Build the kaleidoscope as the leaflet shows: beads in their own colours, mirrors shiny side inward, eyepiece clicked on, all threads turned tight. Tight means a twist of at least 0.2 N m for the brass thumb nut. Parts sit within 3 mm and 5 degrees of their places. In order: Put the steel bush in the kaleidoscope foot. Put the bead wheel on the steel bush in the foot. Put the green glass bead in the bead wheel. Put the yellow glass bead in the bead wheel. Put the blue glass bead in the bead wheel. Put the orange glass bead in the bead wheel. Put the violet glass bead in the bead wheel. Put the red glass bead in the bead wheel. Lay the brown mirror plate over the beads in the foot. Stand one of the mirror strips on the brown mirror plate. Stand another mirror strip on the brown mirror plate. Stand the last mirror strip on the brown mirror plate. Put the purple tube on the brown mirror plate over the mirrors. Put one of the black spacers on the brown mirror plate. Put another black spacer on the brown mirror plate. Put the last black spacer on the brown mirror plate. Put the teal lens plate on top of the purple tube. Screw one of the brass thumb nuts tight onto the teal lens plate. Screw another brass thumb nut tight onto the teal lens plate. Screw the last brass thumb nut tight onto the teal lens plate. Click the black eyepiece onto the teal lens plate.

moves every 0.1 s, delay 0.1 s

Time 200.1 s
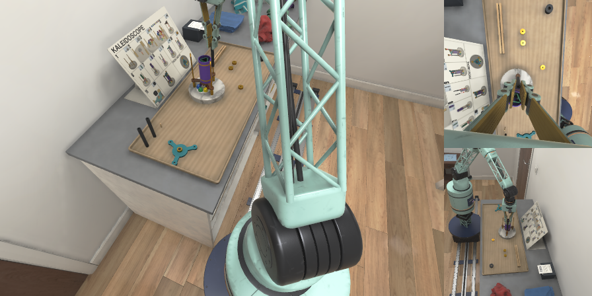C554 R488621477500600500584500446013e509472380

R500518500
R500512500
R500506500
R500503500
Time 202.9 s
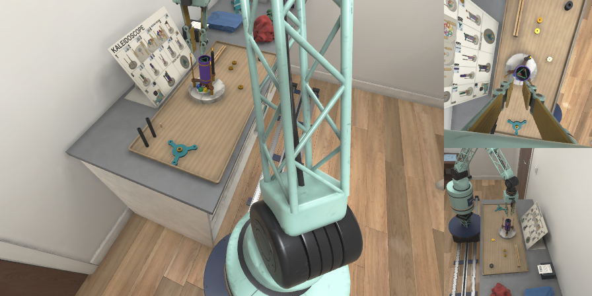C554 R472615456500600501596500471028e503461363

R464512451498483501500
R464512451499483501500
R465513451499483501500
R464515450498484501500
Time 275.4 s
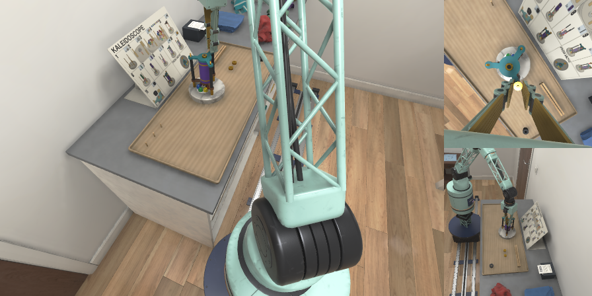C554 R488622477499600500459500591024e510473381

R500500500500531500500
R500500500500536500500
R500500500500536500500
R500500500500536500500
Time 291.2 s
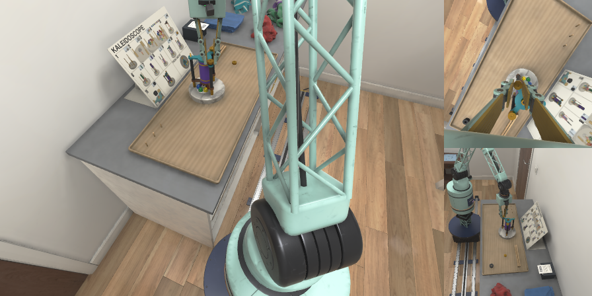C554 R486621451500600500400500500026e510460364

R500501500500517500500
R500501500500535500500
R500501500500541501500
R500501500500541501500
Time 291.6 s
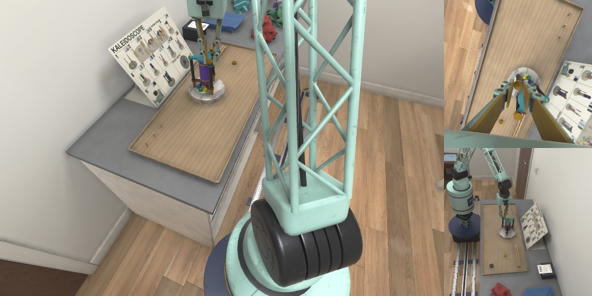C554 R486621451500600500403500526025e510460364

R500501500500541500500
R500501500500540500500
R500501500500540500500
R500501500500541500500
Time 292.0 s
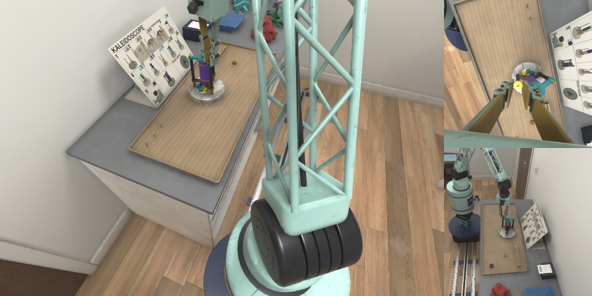C554 R487621451500600501436499577025e510460364

R500501500500540500500
R500501500500540501500
R500500500500541501500
R500500500500541500500
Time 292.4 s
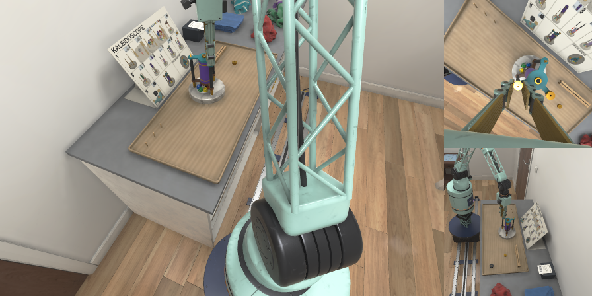C554 R487621451500600501493499600025e510460364

R499500500500540500500
R500500500500540500500
R500500500500539500500
R500500500500539500500
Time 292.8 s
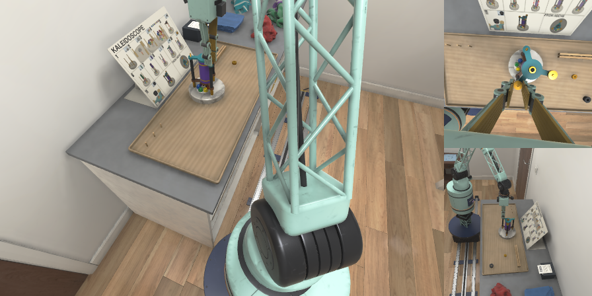C554 R487621451500600501553499585024e509460363

R500500500500539500500
R500500500500539500500
R500500500500539501500
R500500501500540500500
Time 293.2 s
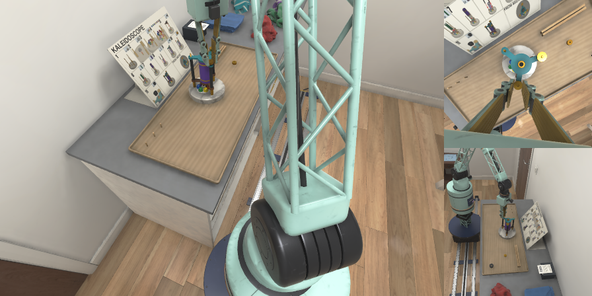C554 R487621451501600501591499541024e509460363

R500500501500541500500
R500500501501541500500
R500500500501540500500
R500500501500540500500
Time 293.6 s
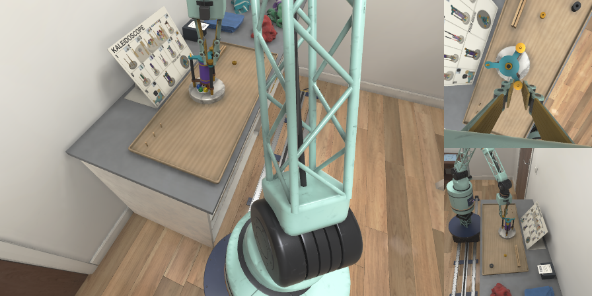C554 R486621451501600500598499480024e509460364

R500500501500541501500
R500500501500541500500
R500500500501540500500
R500500500501540500500
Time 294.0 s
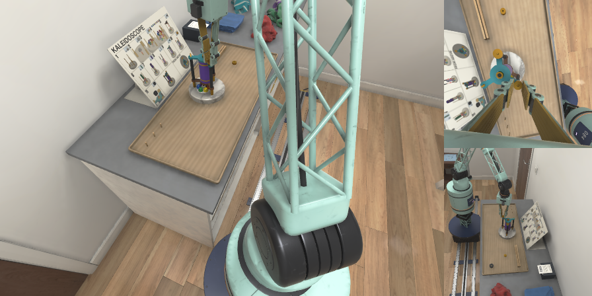C554 R486621451501600500568499427024e509461364

R500500500500540500500
R500500501500540500500
R501500500500541500500
R501500500500541500500
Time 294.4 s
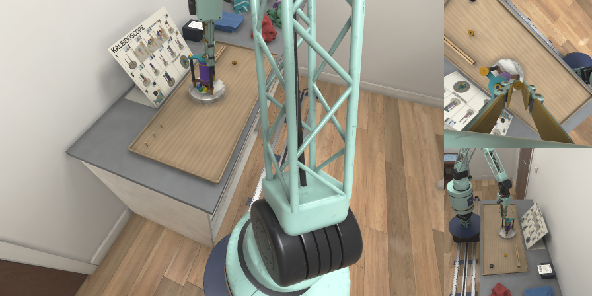C554 R486621451501600500514500401024e509460364

R501500500500541500500
R500500500500541500500
R500500500500541500500
R501500500501540500500
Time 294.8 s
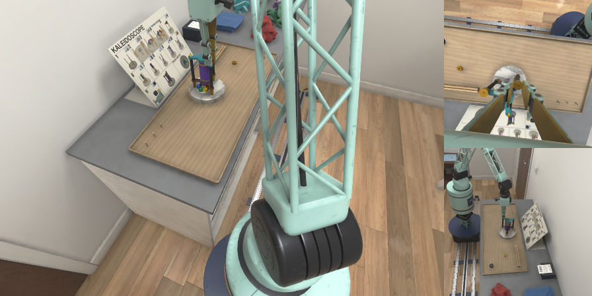C554 R486621451500600499453500412024e509461364

R501500500500540500500
R500500500500533500510
R500500500500517500509
hold
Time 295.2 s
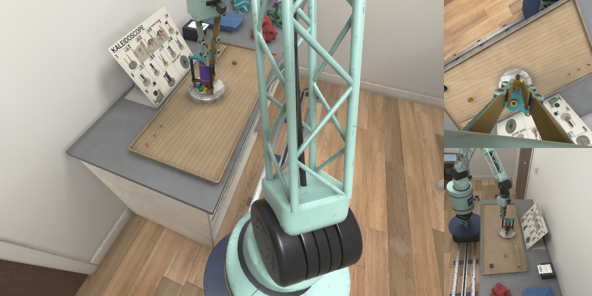C554 R486621451500600500412500452025e509461364

hold
R500500500500491500500
R500500500500475500500
R500500500500463500500
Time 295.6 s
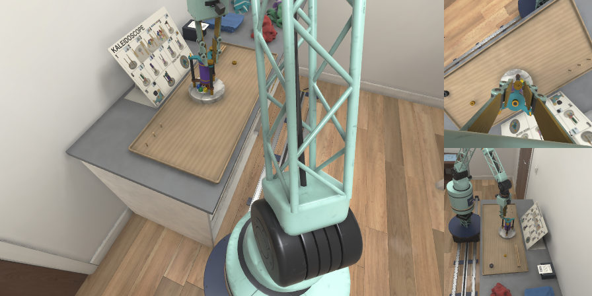C554 R486621451500600500413500451034e509461364

R500500500500459500500
R500500499500459500500
R500500499500460500500
R500500500500459500500
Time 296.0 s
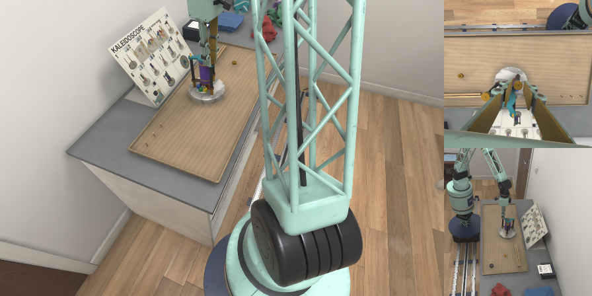C554 R486621451500600500455500411034e509460364

R500500500500459500500
R500500500500459500500
R500500500500459500500
R500500500500460500500
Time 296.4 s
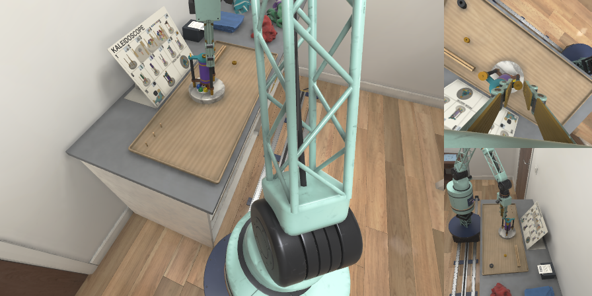C554 R486621451500600500516500401034e509460364

R500500500500460500500
R500500500500460500500
R500500500500459499500
R500500499500459499500
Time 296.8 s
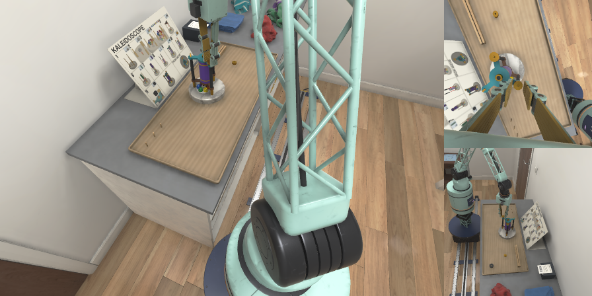C554 R486621451500600500570500429034e509460364

R500500499500460500500
R501500500500460500500
R501500500500460500500
R500500500500461500500
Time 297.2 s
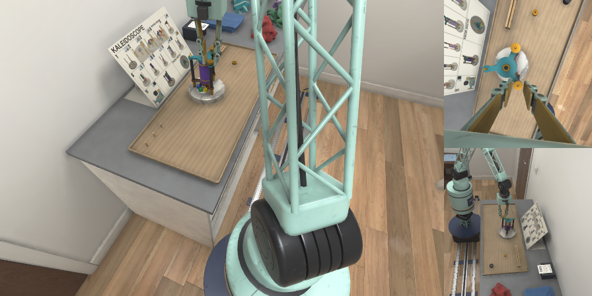C554 R486621451501600500599499483034e509460364

R500500500500461500500
R500500500500461500500
R500500500500460500500
R500500501500460500500
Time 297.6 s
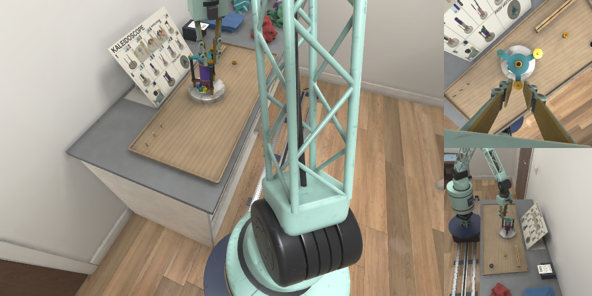C554 R486621451500600501591500542034e509460363

R500500501500460500500
R501500500500461500500
R500500500500460500500
R500500500500460500500
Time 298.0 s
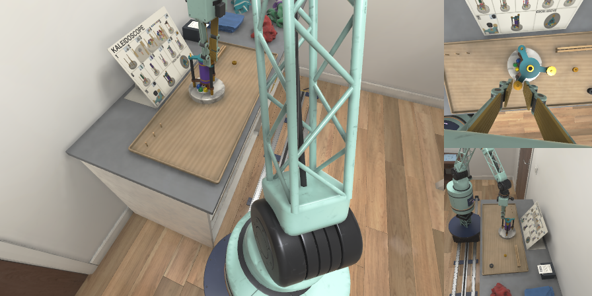C554 R487621451500600501551500586034e510460364

R500500500500460500500
R500500500500461500500
R500500501500461500500
R500500501500461500500
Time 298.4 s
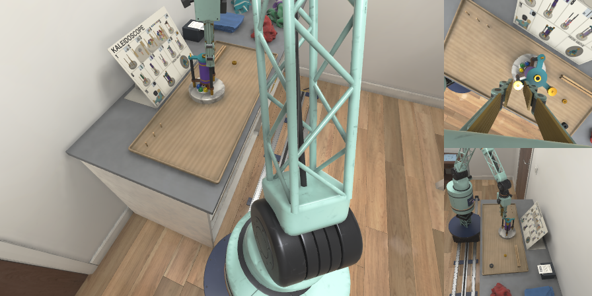C554 R486621451499600500492500600034e510460364

R500500500501461500500
R500500500501460500500
R500499500500460500500
R500500500500460500500
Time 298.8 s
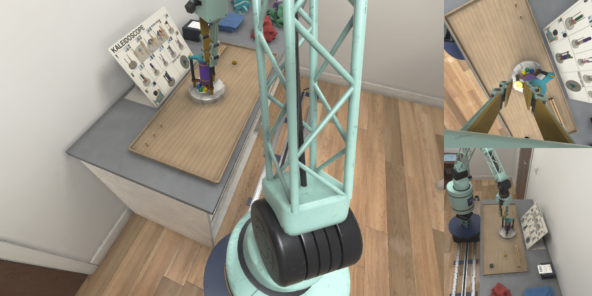C554 R486621451499600501437499577034e510460364

R500500500500460500500
R500500500500471500500
R500500500500488500500
R500500500
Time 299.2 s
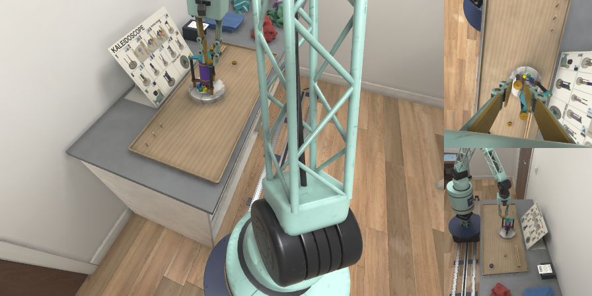C554 R486621451499600500405499533034e510460364

R500500500500501500484
hold
hold
hold
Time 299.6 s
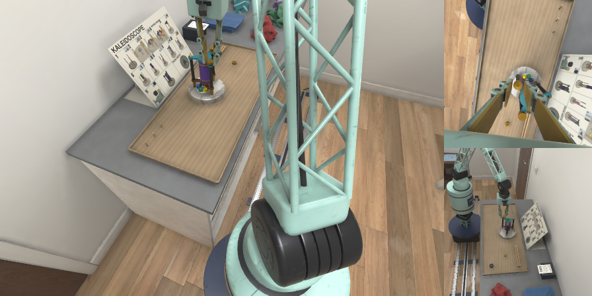C554 R486621451499600500405499531029e510460364

hold
hold
R500500500500517500500
R500500500500534500500
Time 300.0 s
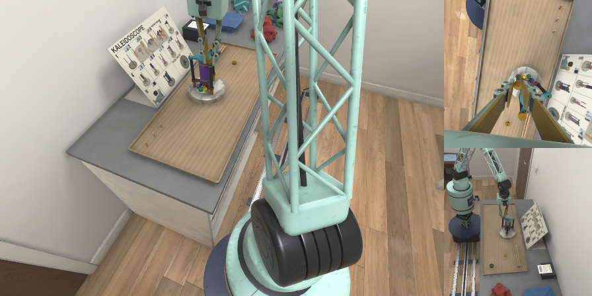C554 R486621451499600500406499534024e510460364

R500500500500540500500
R500500500500540500500
R500500500500539500500
R500500500500539500500
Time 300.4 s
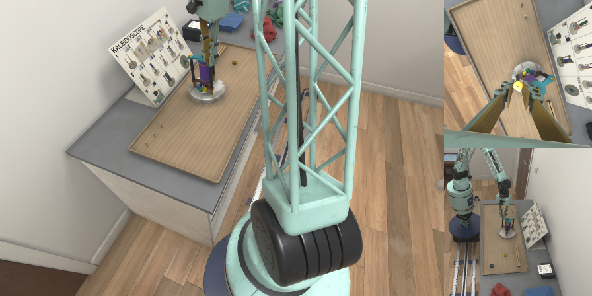C554 R487621451500600500442499582024e510460364

R500500500500539500500
R500500500500539500500
R500500500500539500500
R500500500500539500500
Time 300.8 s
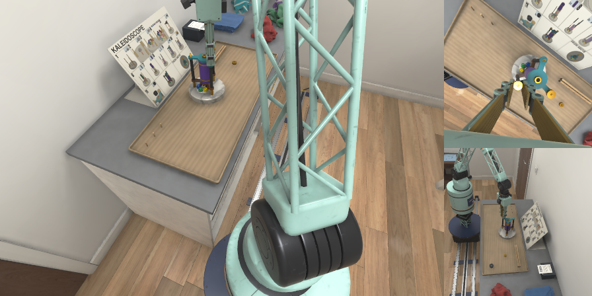C554 R487621451500600501498499600024e510460364

R500500500500539500500
R500500500500539500500
R500500500500539500500
R500500500500539500500
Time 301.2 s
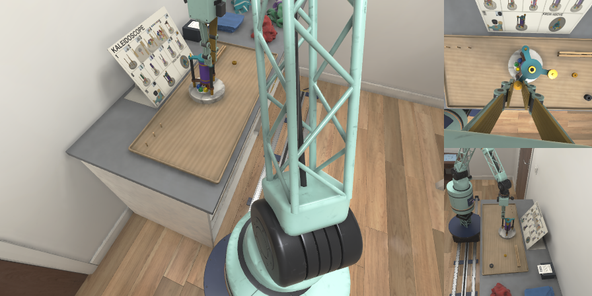C554 R487621451500600501555499584024e509460364

R500500500500539500500
R500500500500539500500
R500500500500539500500
R500500500500540500500
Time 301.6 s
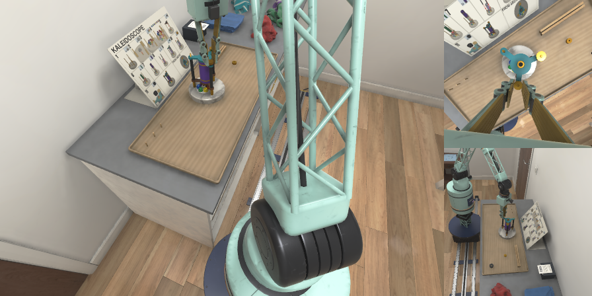C554 R486621451501600500592499538024e509460364

R500500500501541500500
R500500500500540500500
R500500500500539500500
R500500500500540500500
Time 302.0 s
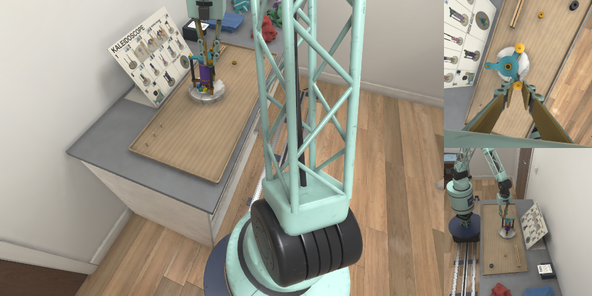C554 R486621451501600500598499478024e509460364

R500500500501541500500
R500500500500541500500
R500500500500541501500
R500500500500541501500
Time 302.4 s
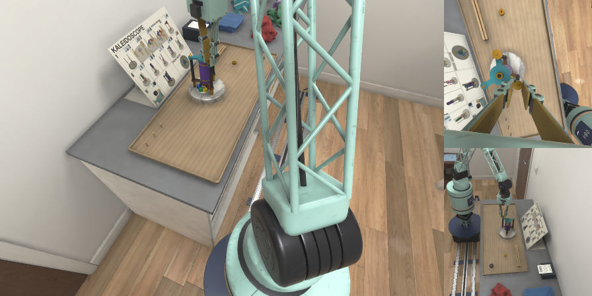C554 R486621451501600500566499425024e509460364

R500500500500541500500
R500500500500540500500
R500500500500540500500
R500500500500541500500
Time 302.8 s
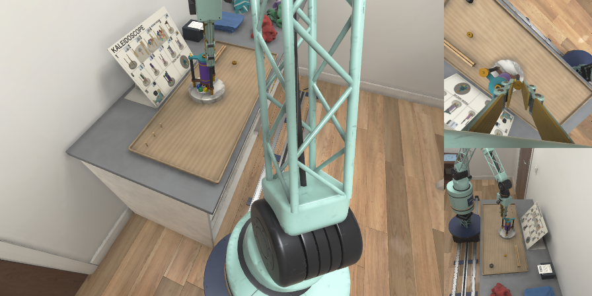C554 R486621451500600500510500401024e509461364

R500500500500541500500
R500500500500541500500
R500500500500541500500
R500500500500540500500
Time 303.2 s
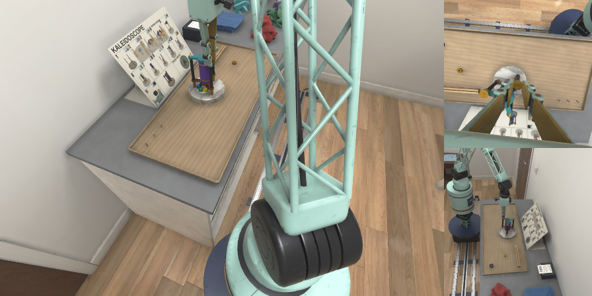C554 R486622451500600499450500414024e509461364

R500500500500540500500
R500500500500537500510
R500500500500522500509
R500500500500507500500
